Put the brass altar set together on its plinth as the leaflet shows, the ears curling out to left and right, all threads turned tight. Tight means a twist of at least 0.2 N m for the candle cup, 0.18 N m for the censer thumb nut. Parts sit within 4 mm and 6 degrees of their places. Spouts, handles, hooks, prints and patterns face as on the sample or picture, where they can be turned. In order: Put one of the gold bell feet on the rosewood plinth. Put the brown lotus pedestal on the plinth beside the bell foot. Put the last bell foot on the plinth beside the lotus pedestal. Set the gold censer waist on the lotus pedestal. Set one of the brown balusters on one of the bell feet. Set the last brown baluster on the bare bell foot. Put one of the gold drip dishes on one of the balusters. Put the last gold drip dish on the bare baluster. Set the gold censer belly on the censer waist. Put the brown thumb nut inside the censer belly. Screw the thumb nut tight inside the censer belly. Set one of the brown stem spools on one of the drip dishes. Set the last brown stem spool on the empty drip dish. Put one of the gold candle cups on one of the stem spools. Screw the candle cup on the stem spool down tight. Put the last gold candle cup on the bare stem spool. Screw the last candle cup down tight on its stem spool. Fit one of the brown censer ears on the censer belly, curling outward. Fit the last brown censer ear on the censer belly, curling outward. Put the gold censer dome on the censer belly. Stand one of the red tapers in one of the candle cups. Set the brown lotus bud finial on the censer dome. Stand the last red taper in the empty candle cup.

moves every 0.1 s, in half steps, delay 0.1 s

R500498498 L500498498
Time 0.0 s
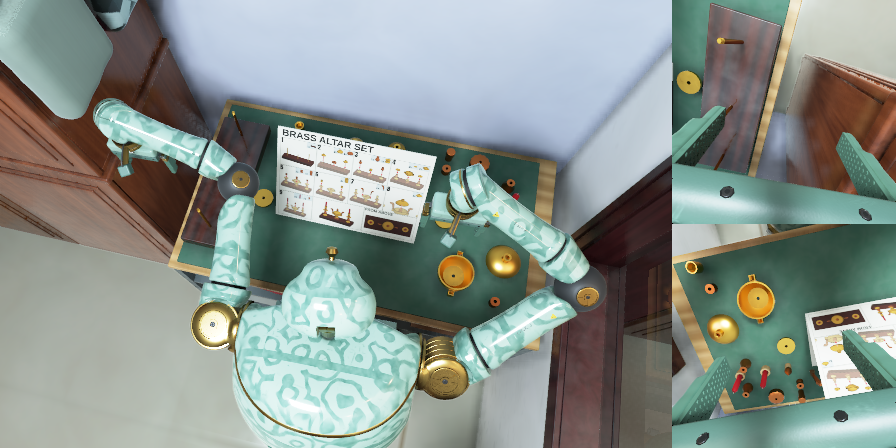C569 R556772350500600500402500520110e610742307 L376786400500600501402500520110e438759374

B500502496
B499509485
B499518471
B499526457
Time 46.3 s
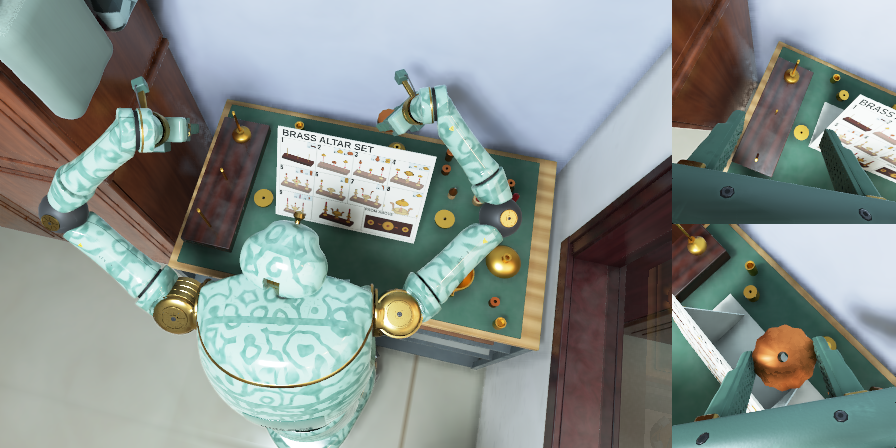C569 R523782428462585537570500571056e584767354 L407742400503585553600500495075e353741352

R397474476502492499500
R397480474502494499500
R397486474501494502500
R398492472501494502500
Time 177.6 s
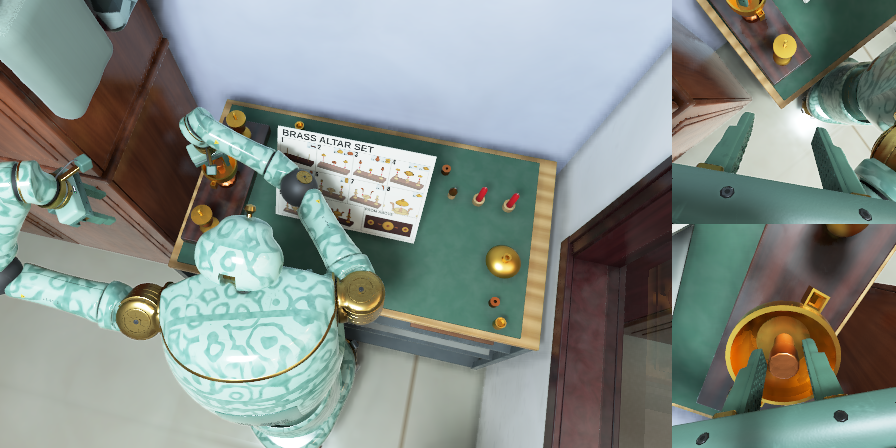C569 R409825419500600500416500446037e471784383 L366759361528595515544501410058e311761325

R502498499500404500500e508466508
R502500499500396500500
R501498498500396500500
R499498498500394500500
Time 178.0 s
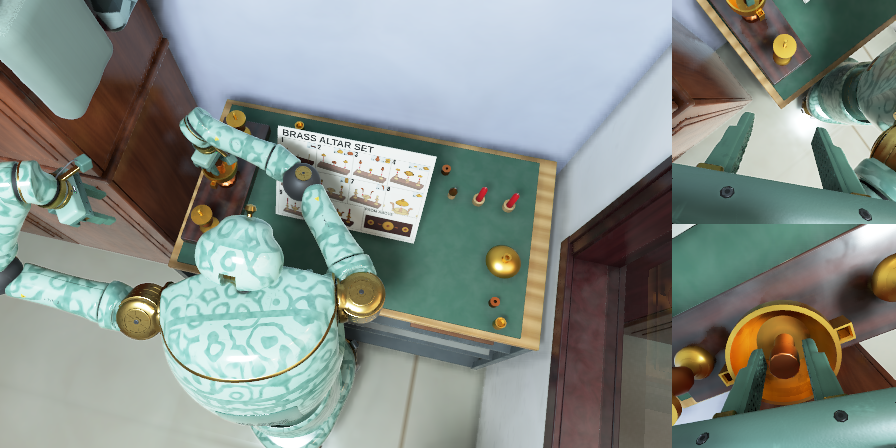C569 R409825419500600500466500406037e472779383 L366759361528595515544501410058e311761325

R500498500500394500500
R500498500500394500500
R502498499500394500500
R501500498500394500500
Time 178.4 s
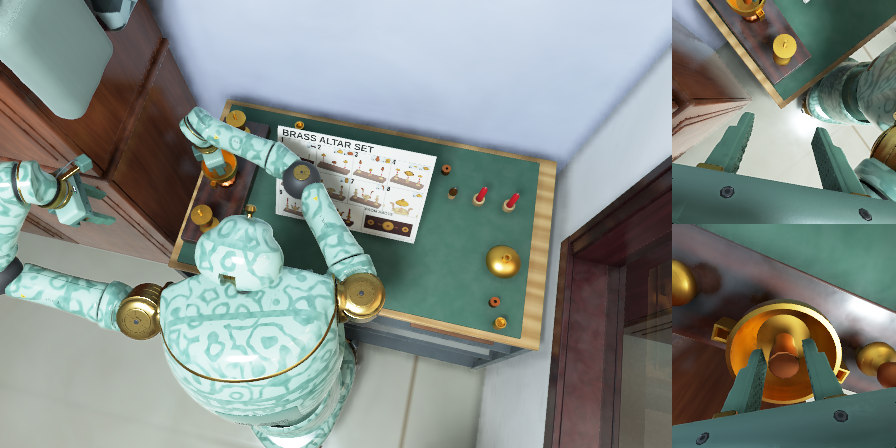C569 R409825419499600500544500410037e472776383 L366759361528595515544501410058e311761325

R499498498500394500500
R500498500500394500500
R500500500500394500500
R501498498500394500500
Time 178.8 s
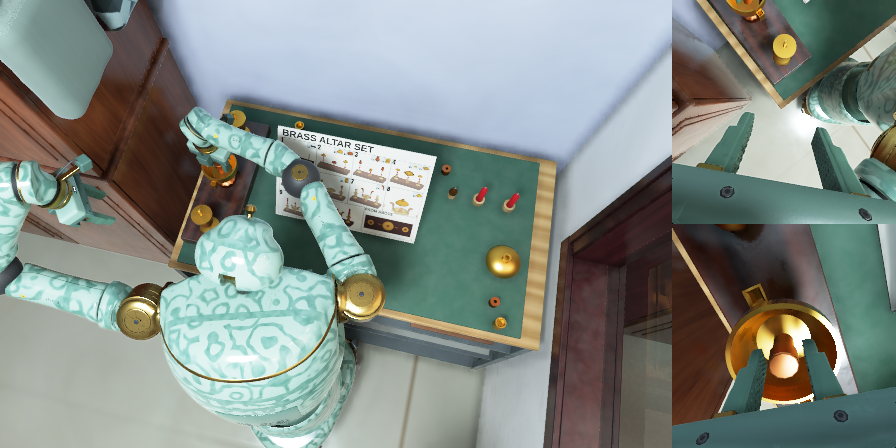C569 R409825419500600500598500479037e472774383 L366759361528595515544501410058e311761325

R499498498500394500500
R500498500500394500500e499500498
R500498500500394500500
R502500499500394500500
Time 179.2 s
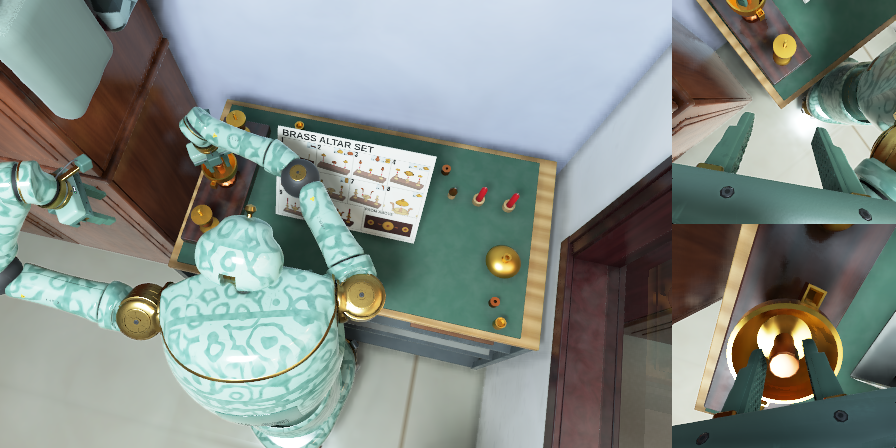C569 R409825419500600500589500546037e472773383 L366759361528595515544501410058e311761325

R501500498501394502500
R499498498501394502500
R500498500500394500500
R500498500500394500500
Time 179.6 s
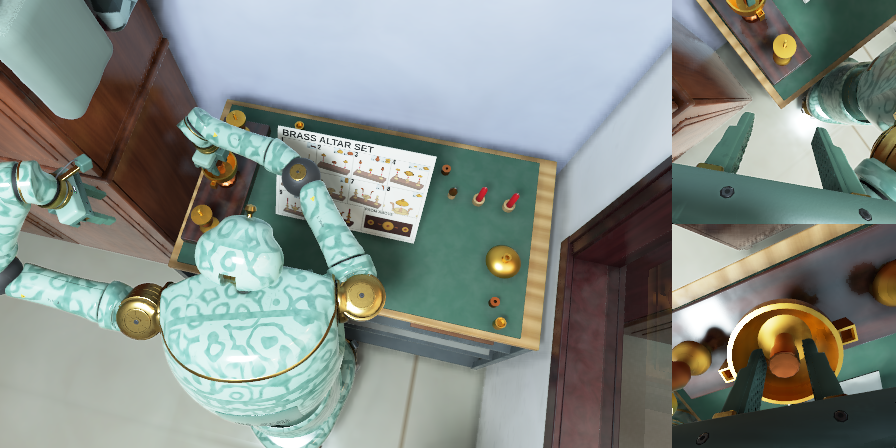C569 R409825419500600500519500598037e472771383 L366759361528595515544501410058e311761325

R499498498500394500500
R501498498500394500500
R502498499500392500500e500500500
R502500499500394500500
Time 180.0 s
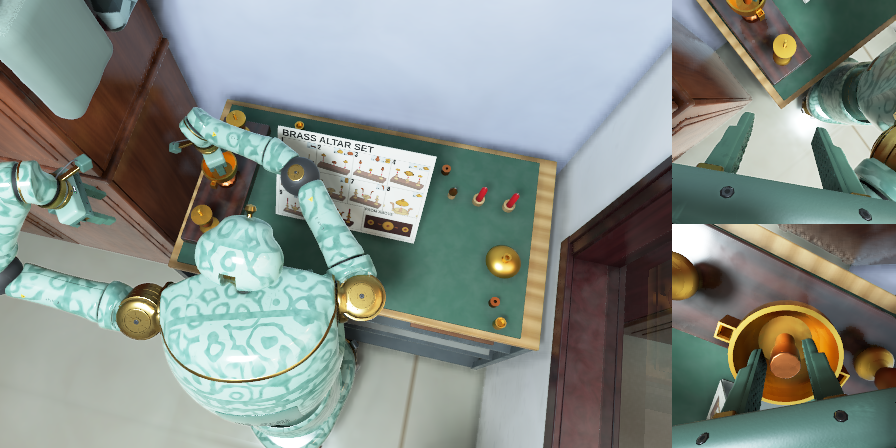C569 R409825419500600500451500587037e472770383 L366759361528595515544501410058e311761325

R500500500500394500500
R500498500500394500500
R499498498500394500500
R499500498500398500500
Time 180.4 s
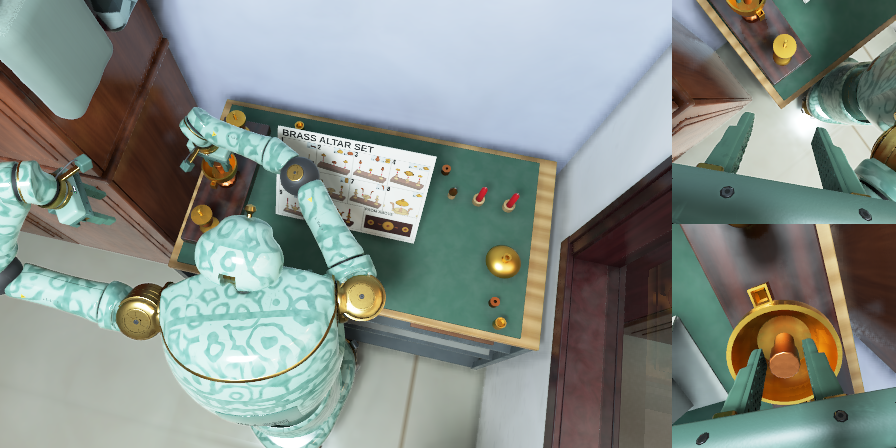C569 R409825419500600500403500526037e472769382 L366759361528595515544501410058e311761325

R501500498500406500500
R502498499500440500500
R500498500500478500500
R499498498
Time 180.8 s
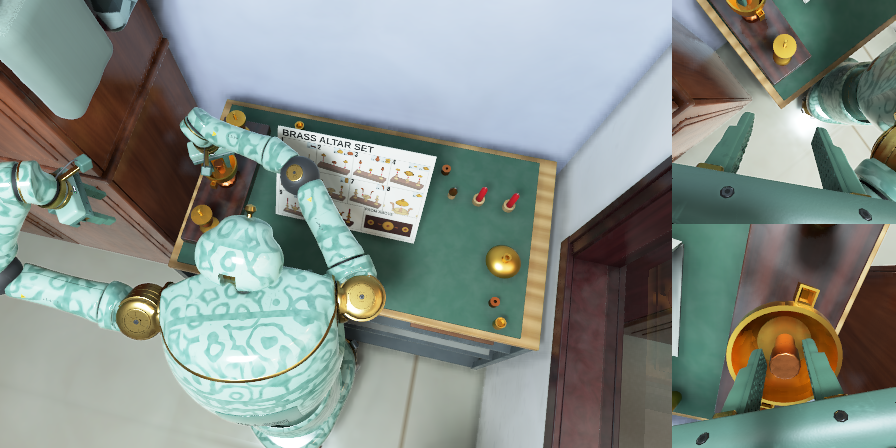C569 R409825419500600500404500471037e472768382 L366759361528595515544501410058e311761325

hold
R502498499500500500484
hold
hold
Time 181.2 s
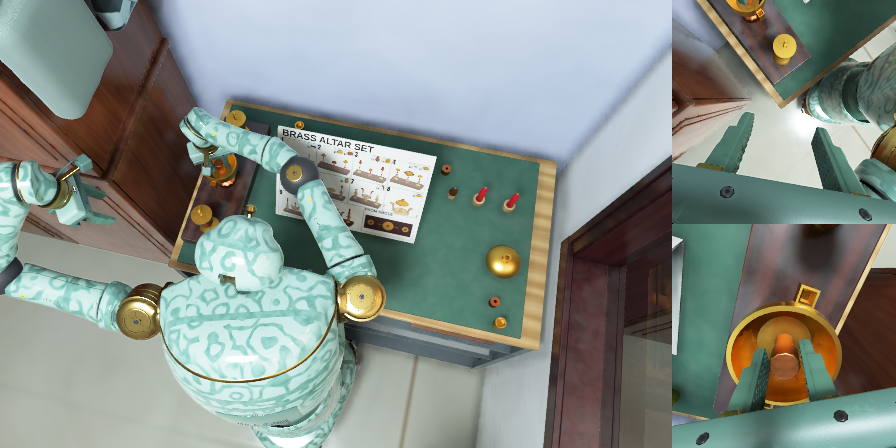C569 R409825419500600500405500470026e472768382 L366759361528595515544501410058e311761325

hold
R500498500500504500500
R500498500500524500494
R502498499500550500500
R502500499500578500500
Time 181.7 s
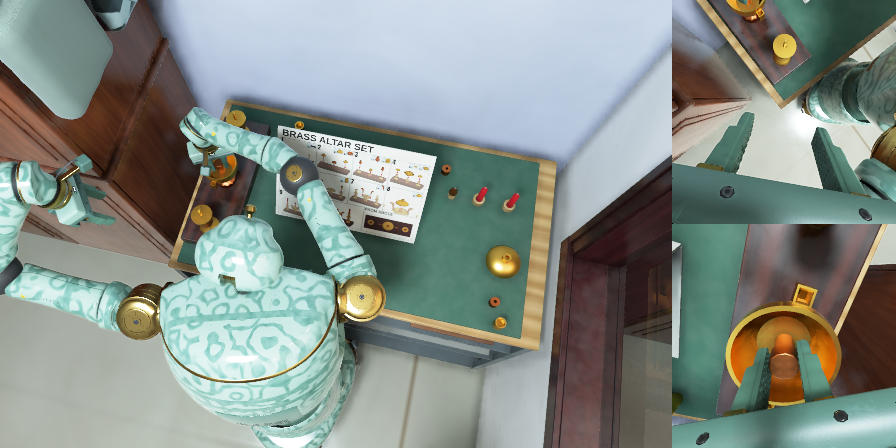C569 R409825419500600500403500477026e472768382 L366759361528595515544501410058e311761325

R502500499500598500500
R502500499500604500500
R502500499500606500500e501512504
R502500499500606500500
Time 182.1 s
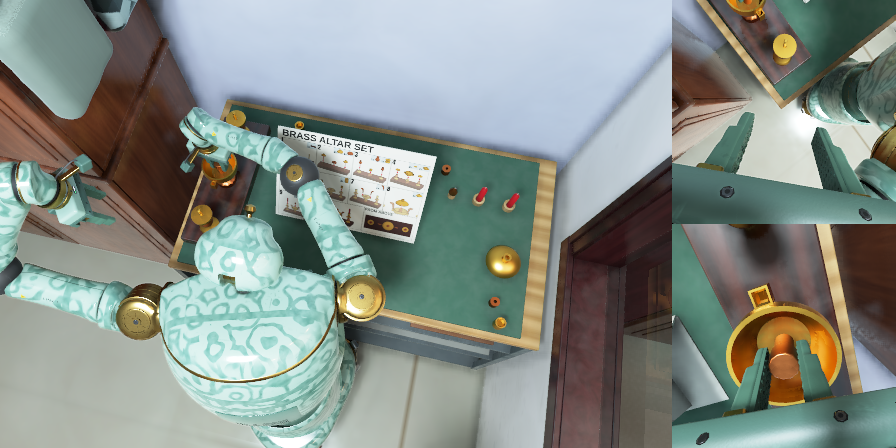C569 R409825419500600500414500551026e472770382 L366759361528595515544501410058e311761325

R502500499500606500500
R502500499500606500500
R502500499500608500500
R502500499500608500500
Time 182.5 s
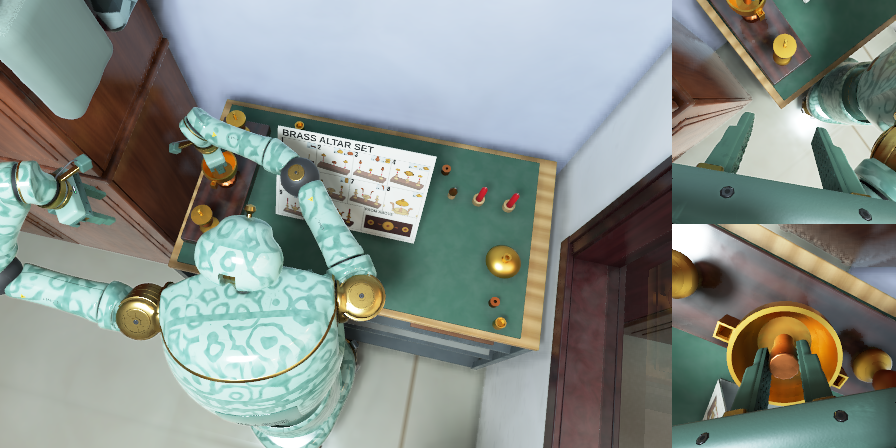C569 R409825419500600500477500597026e472771383 L366759361528595515544501410058e311761325

R501500498500606500500
R501500498500606500500
R503500497500606500500
R503500497500606500500
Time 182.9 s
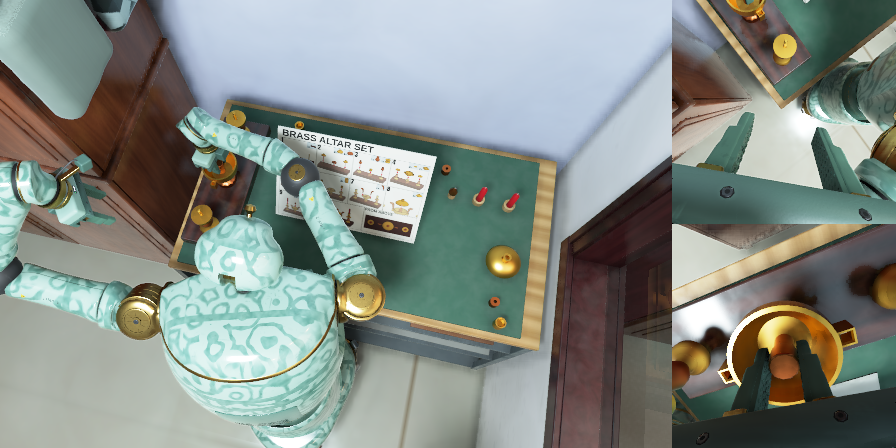C569 R409825419500600500546500589026e472772383 L366759361528595515544501410058e311761325

R501500498500606500500e502512501
R501500498500606500500
R501500498500606500500
R501500498500606500500
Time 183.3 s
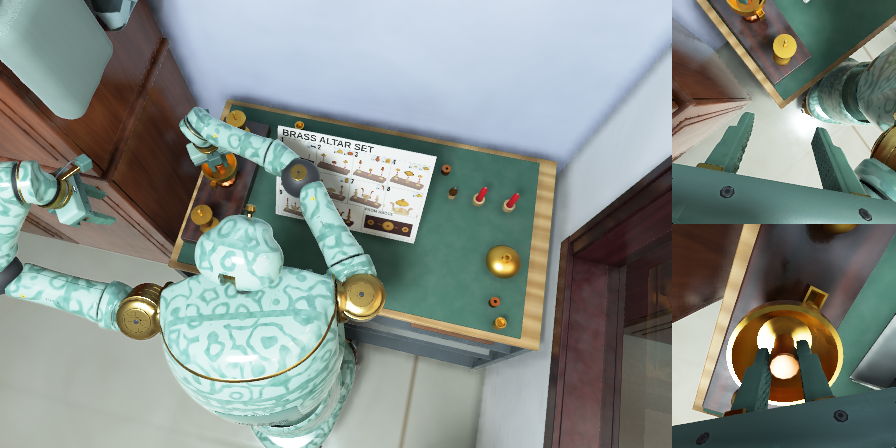C569 R409825419500600500598500520026e472774383 L366759361528595515544501410058e311761325

R501500498500606500500
R501500498500608500500
R501500498500608500500
R501500498500606500500e501516502
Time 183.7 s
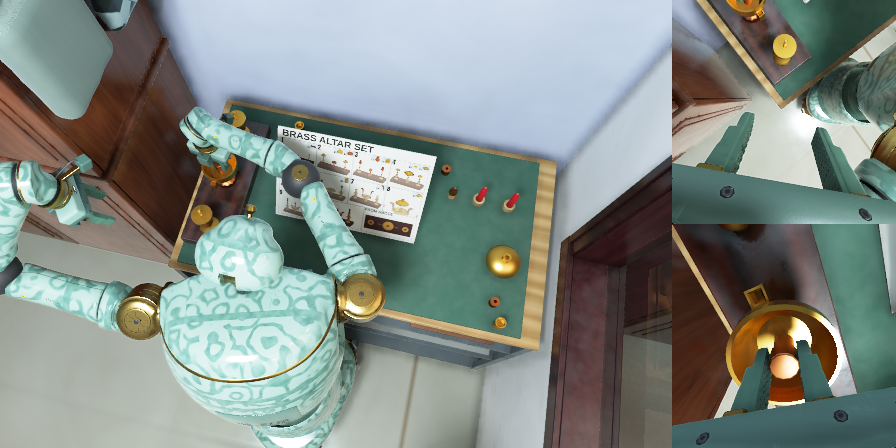C569 R409826419500600500582500443026e472775383 L366759361528595515544501410058e311761325

R499500498500606500500
R499500498500606500500
R499500498500606500500
R499500498500606500500
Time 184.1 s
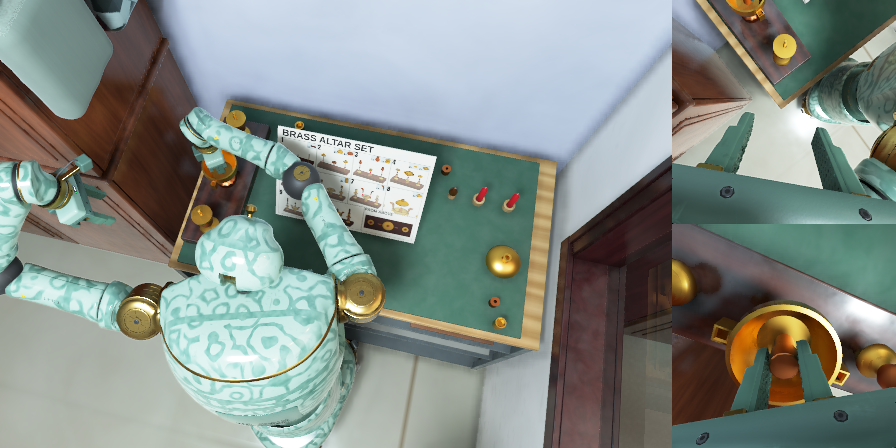C569 R409826419500600500526500404026e472778383 L366759361528595515544501410058e311761325

R499500498500606500500
R499498498500606500500
R499498498500604500500
R500498500500586500500
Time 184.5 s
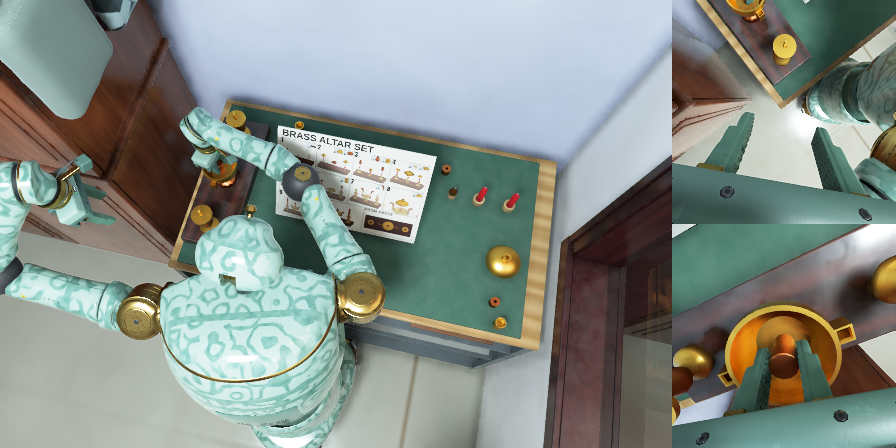C569 R409826419500600500441500419026e472780383 L366759361528595515544501410058e311761325

R500498500500566500500e495516497
R500498500500556500500
R499498502500544500500
R499498502500522500500
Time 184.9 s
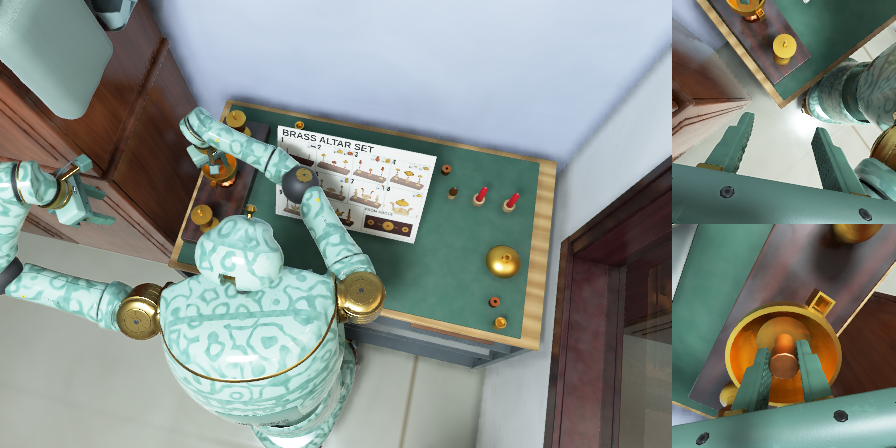C569 R409826419500600500412500453026e471783383 L366759361528595515544501410058e311761325

R499498502500506500500
hold
hold
R500500500500500500500
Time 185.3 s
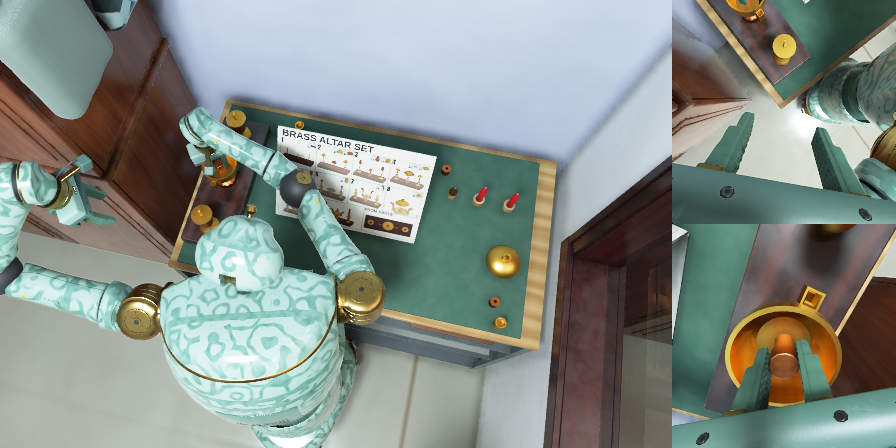C569 R409826419500600499407500463026e469786382 L366759360528595515544501410058e311761325

hold
hold
hold
R500500500500500500500
hold
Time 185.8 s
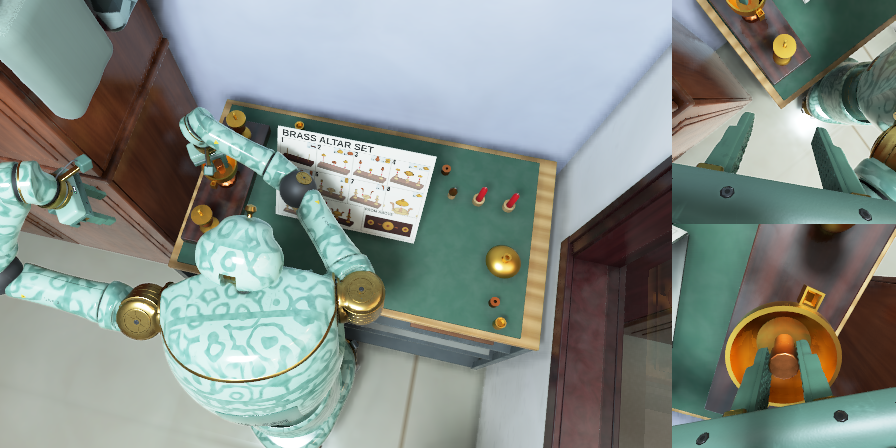C569 R409826418500600499407500464026e469786382 L366759360528595515544501410058e311761325

hold
hold
R500500500500498500511
hold
R499498498500500500500
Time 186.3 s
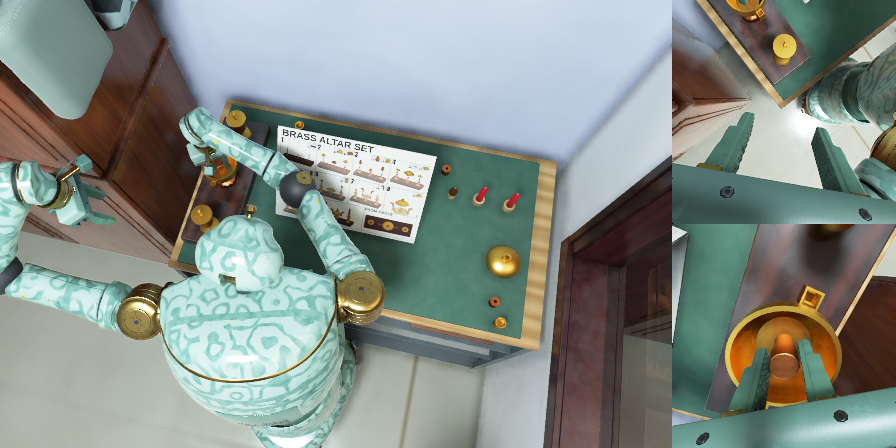C569 R409826419500600499407500463037e469786382 L366759361528595515544501410058e311761325

hold
R501498498500494500500
R502500499502472501500e510492508
R500498500502446501500e513476509
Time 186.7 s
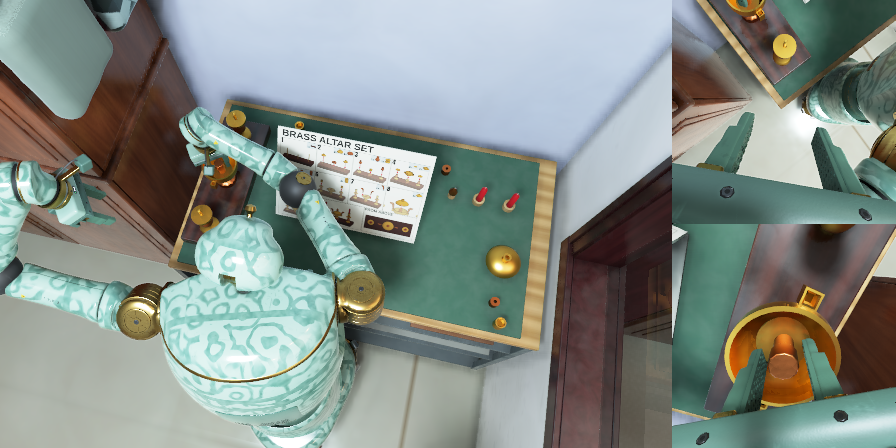C569 R409826418500600499408500462037e469786382 L366759361528595515544501410058e311761325

R500498500500420500500e510464506
R502498499500402500500
R502498499500396500500
R502498499500394500500
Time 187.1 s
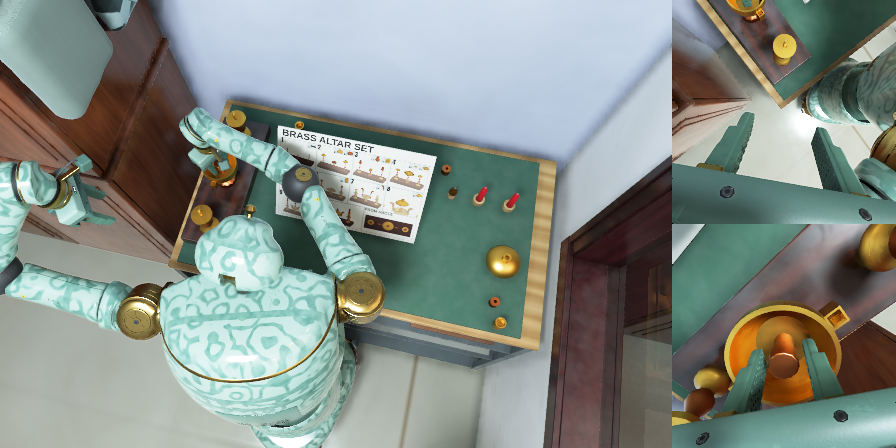C569 R409826419500600500442500419037e472781383 L366759361528595515544501410058e311761325

R499498498500394500500
R499498498500394500500
R500500500500394500500
R502500499500394500500
